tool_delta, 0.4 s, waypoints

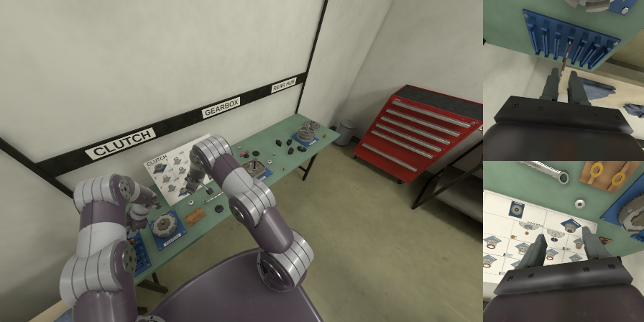R -255 723 508, -31 89 34, -41 20 -89, 69. L -500 750 275, -52 80 -32, 63 10 -77, 22. Base. Camera 894, 0 72 69, 100 0 0

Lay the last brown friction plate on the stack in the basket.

R500500499 L473497530490498508503 B500500500
